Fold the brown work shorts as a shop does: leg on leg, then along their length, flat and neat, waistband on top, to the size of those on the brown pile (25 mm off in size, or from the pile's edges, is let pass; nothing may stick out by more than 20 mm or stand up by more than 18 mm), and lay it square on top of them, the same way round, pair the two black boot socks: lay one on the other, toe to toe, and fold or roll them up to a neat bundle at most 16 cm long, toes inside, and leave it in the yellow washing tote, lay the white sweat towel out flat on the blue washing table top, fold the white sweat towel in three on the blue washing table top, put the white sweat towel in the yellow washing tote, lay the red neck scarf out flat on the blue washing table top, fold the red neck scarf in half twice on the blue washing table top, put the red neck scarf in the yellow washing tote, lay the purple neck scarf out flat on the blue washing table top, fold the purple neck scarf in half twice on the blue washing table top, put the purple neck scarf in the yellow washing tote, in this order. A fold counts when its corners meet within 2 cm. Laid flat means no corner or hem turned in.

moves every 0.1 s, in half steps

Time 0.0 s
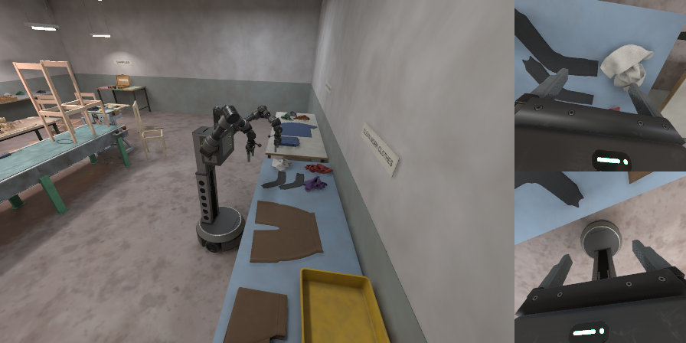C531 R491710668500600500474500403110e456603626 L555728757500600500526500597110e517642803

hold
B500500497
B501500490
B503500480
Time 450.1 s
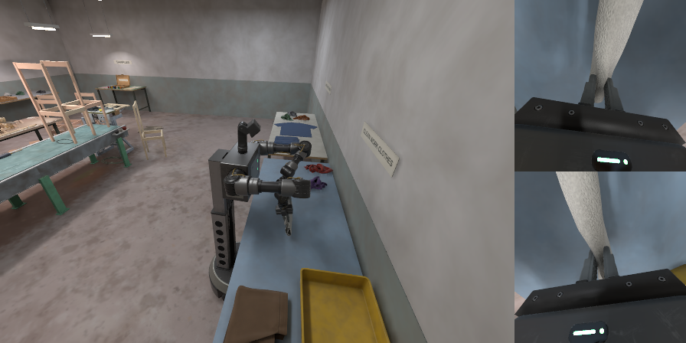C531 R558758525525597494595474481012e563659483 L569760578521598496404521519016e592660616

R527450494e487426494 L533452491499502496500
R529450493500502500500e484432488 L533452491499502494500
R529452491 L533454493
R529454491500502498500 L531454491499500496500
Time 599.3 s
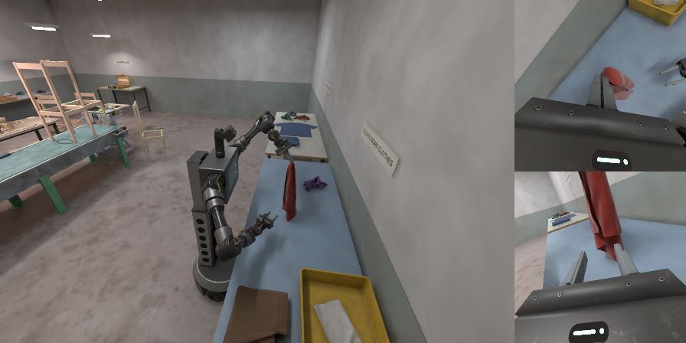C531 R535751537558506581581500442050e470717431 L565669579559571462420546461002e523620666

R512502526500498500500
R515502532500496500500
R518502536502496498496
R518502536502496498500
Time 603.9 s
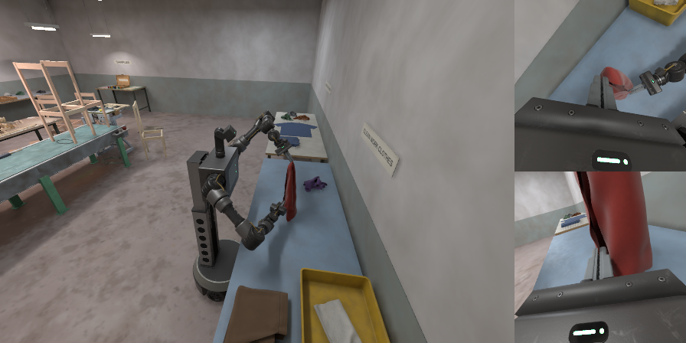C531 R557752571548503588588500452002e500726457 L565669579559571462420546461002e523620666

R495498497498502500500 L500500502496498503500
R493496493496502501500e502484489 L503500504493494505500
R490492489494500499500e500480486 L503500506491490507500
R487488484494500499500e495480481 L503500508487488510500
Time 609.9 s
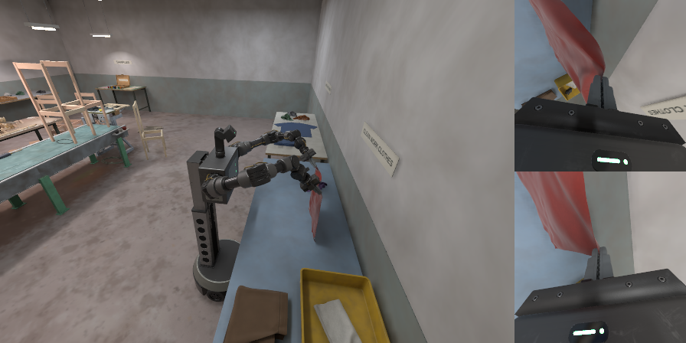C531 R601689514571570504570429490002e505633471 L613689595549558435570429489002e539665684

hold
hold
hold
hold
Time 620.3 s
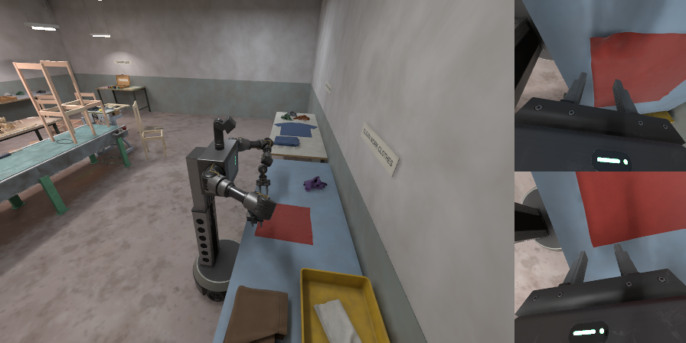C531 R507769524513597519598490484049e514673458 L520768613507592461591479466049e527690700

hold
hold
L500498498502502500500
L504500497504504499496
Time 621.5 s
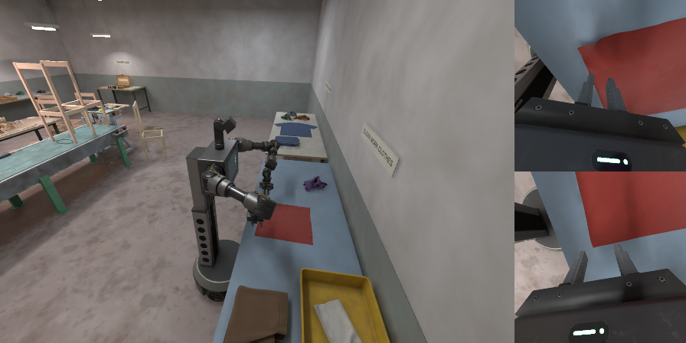C531 R507769524513597519598490484049e514672458 L525773611500598482579489439023e541687679

L511534494524528498500e533492416
L508538497524528498495e529492416
L508542497518524497500e518504434
L506548497510520498500
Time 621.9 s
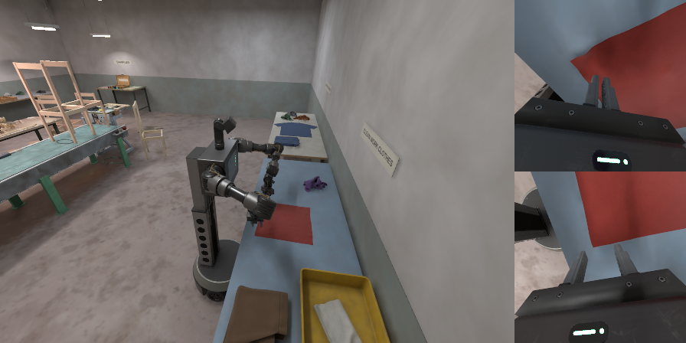C531 R507769524513597519598490484049e514672458 L527781609500600498565499424008e546687663

L504548497504516499500
L502542500502512500500
L500530500
L502518498500504500503
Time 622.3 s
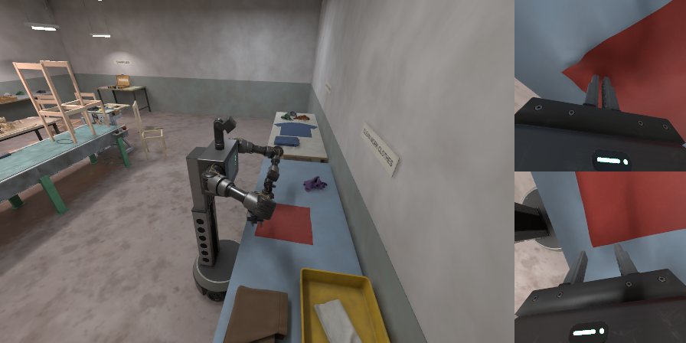C531 R507769525513597519598490484049e514672458 L528789609500600500558500419008e545693661

L500508498500502500503
L500502500500500498503
L500498500500500498497
hold
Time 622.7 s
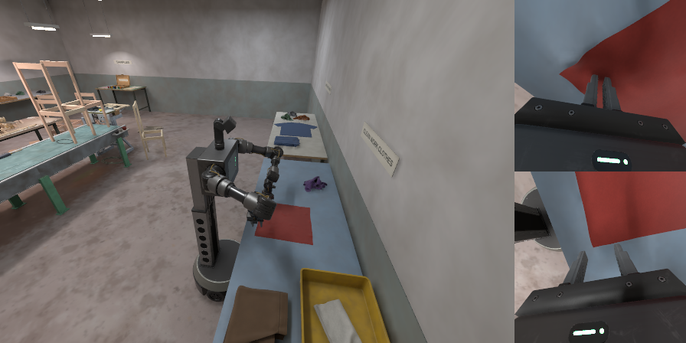C531 R507769524513597519598490484049e514672458 L528790609500600500557500418011e545694660

hold
L500500500
hold
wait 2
L500502500
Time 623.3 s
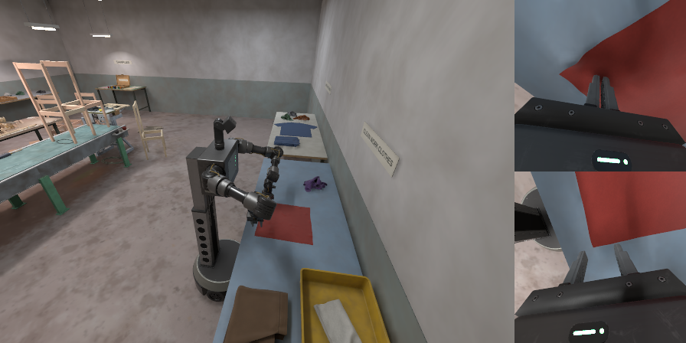C531 R507769524513597519598490484049e514672458 L528790609500600500557500418005e545694660

L500504500
L500504500
L498504500
L498504500
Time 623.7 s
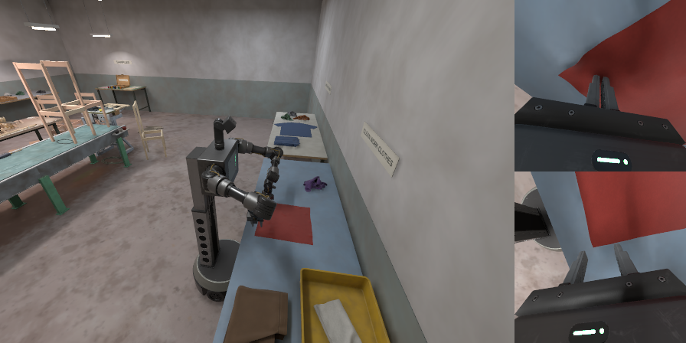C531 R507769524513597519598490484049e514672458 L528791609500600500557500418005e545695660

hold
L500502500
hold
hold
hold
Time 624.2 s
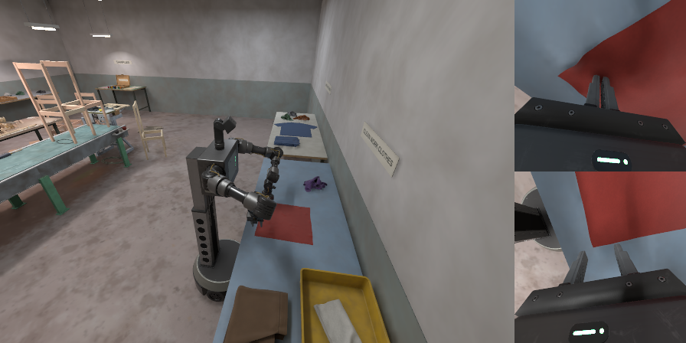C531 R507769524513597519598490484049e514672458 L528792609500600500557500418005e545695660

L498500502500500500508
L497502505498498502500
L495504507498498502513
L493504509
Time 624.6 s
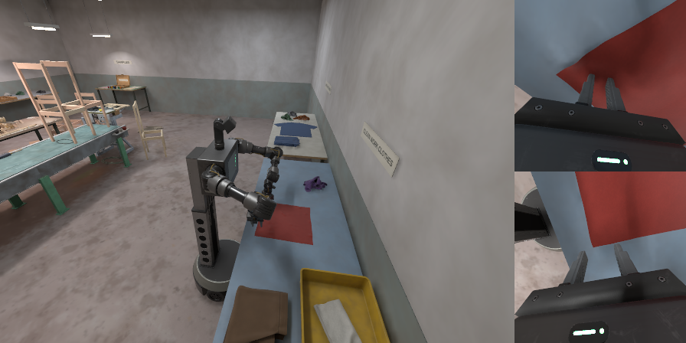C531 R507769524513597519598490484049e514672458 L527792610499600499558500419021e544695662

L493504509500500500508
L493504509
L493504509500500500509
L492504511
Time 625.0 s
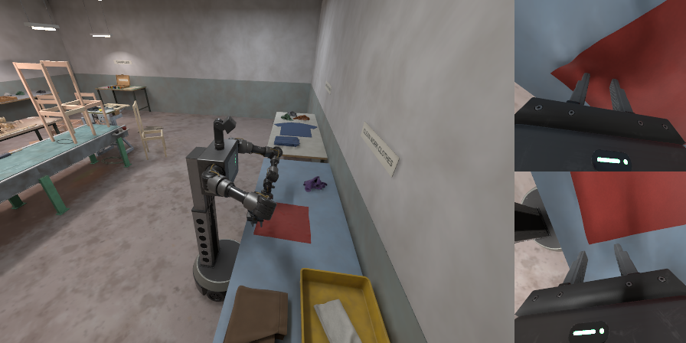C531 R507769524513597519598490484049e514672458 L526792611499600499558500419038e544695663

L494504511500500500508
L494504511
L493504509500500500509
L493504509
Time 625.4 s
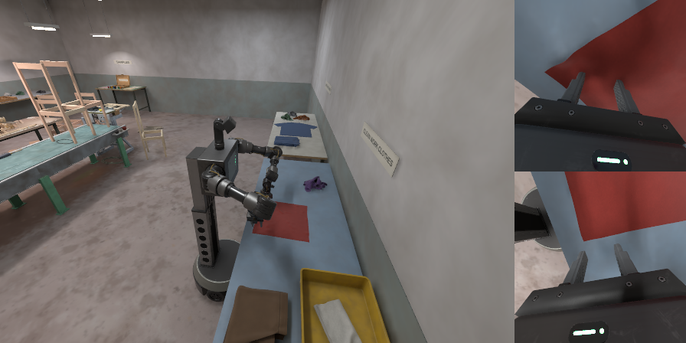C531 R507769524513597519598490484049e514672458 L525792613499600499558500418054e543696665

L494504511500500500508
L494504511
L493504509
hold
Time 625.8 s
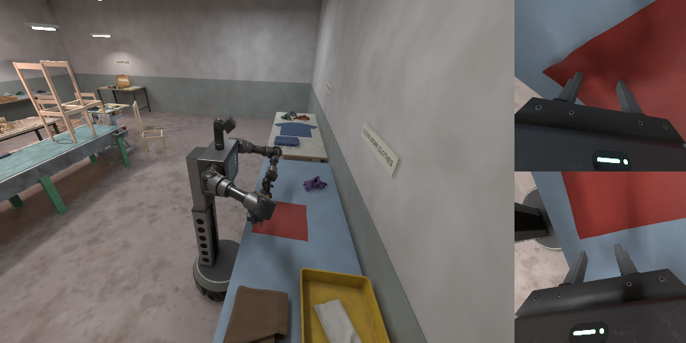C531 R507769524513597519598490484049e514672458 L524792614499600500558500419061e543696666

hold
hold
R498500502498502500500 L500502502
R498502502496502503497 L498498502
R497504507493502507500 L500492502
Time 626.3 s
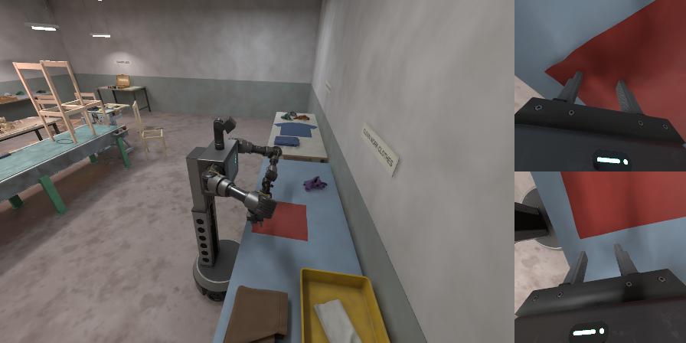C531 R506769525512598517598491483047e515672460 L524792615499600500558500419062e543696667

R495506507490504512500 L500484500502498498497
R493506507486504514500 L500478500502494498500
R493508505486504514497 L500476500500490500494
R496510503489502510500 L500472500500480500500
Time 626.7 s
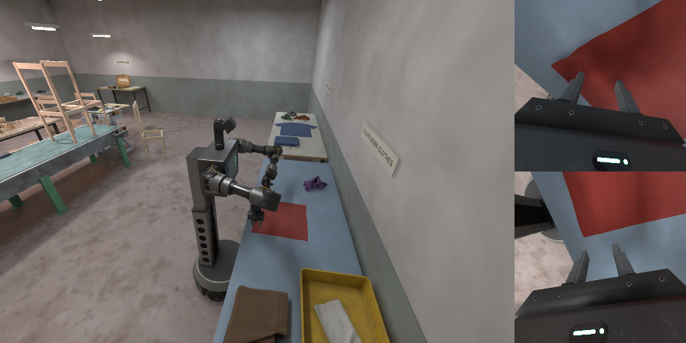C531 R505771526503600509598499481043e521670470 L524787615500600500562500422056e544693666

R498510502493502505500 L498472502500470500497
R500508500 L496470503500464500500
R500508500496500501500 L494472503500462500496
R500508500496500501500 L495474505500462500500e507470495
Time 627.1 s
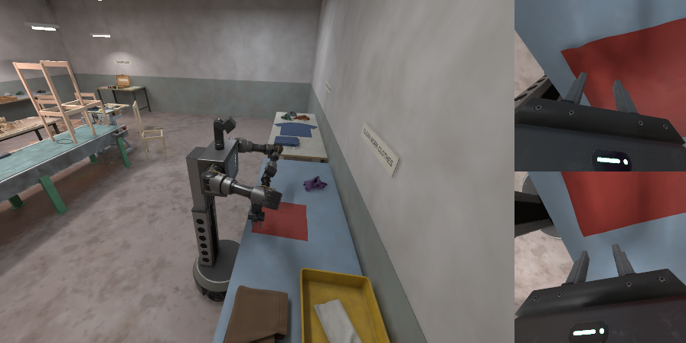C531 R505773526501600505598500481043e523671474 L523781615500600500580500441049e545689667

R500508502494500501497 L493476507500462500496e511460492
R500506500 L491478509500462500500e507466495
R498506500496500501500 L489480510500464502497
R498504498496500501500 L491486507500468502500
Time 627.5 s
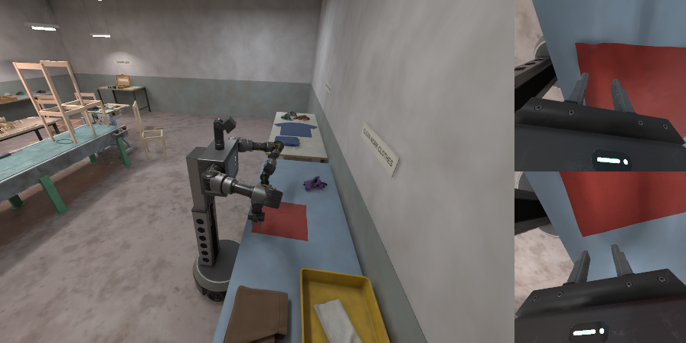C531 R505774526501600502598500481040e524671477 L521777617500600500593500464042e546683666

R500502500496500501500 L493490507500472500500
R500502500 L493492507500476500500
R500502500498500500500 L493494507500482500500
L497498505500488500500
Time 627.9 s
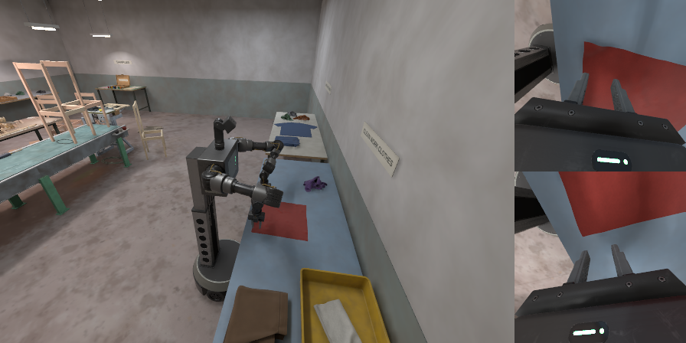C531 R505775526501600500598499481040e525672479 L520775619500600500598500479042e546682668

L498500502500494500500
L498500500
hold
L498500500500500500500
hold
L500500500
R498500502 L498500502
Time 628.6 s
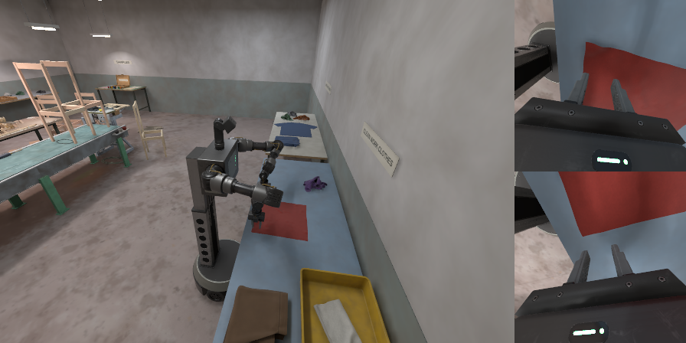C531 R505775526501600500598499481040e525672479 L520775619500600500598500481042e546682668

R493502507 L495502509
R487508518 L489508520
R480516529 L481516531
R477528536 L476528538
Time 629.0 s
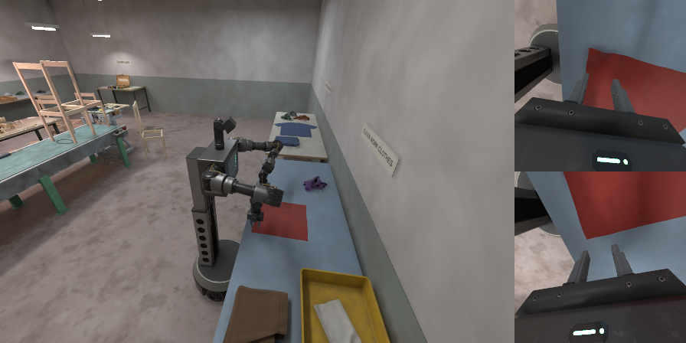C531 R503776529501600500598500481040e527674484 L518777622500600500598500481042e544684671

R477546536498498500500e506564540 L476546540500498500500
R482556527e497578519 L483556531
R490556512 L492556515
R498544500 L498544500
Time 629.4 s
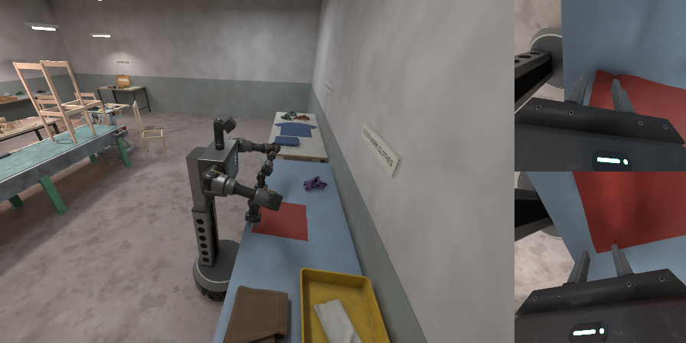C531 R499787535500600499598500482040e526688489 L514787629500600500598500482042e540693678

R500532498 L500530498
R500518500 L500516500
L500506502
hold
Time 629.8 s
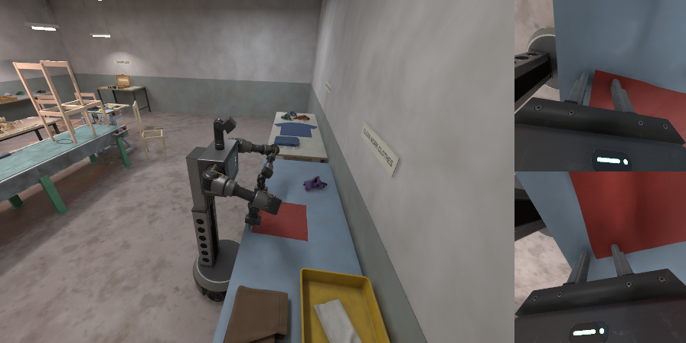C531 R499791535500600499598500482040e525692488 L514792629500600500598500482042e538696679

hold
hold
L500500498
R500502500 L500504500
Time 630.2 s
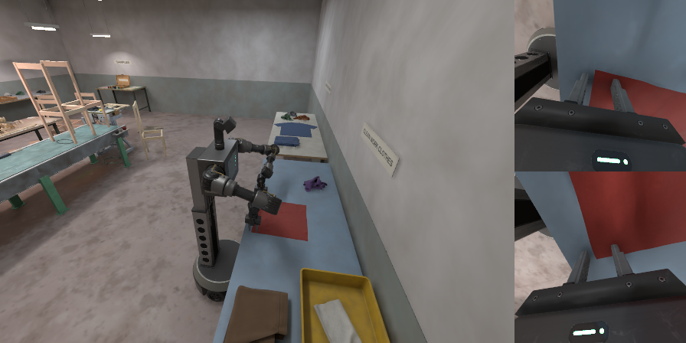C531 R499791535500600499598500482040e525692488 L514792628500600500598500482042e538696679

R500504500 L500506500
R500506500 L500506500
R500506500
R500506500
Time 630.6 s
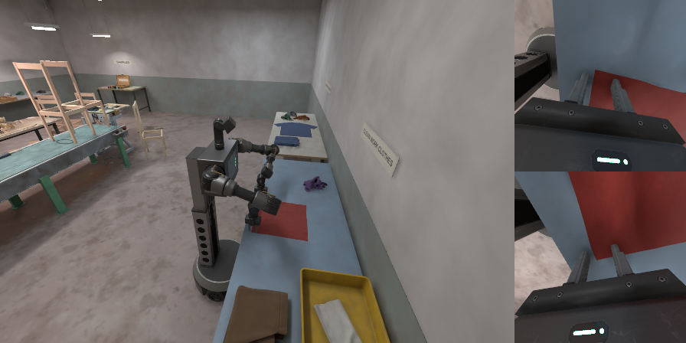C531 R499792535501600499598499481040e525692488 L514792628501600500598499482042e538697679

R500506500
hold
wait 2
R502506500500500502495 L500504500500500502493
R504506499 L504504499
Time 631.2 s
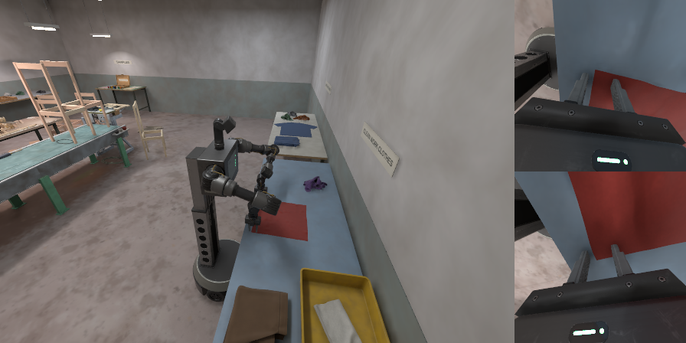C531 R499792535501600499598499482039e525693488 L514792628501600500598499482040e538697679

R506504499500500502491 L506504499500500502490
R504504499 L506504499
R504504499500500502494 L506504499500500502495
R506504499 L508506499
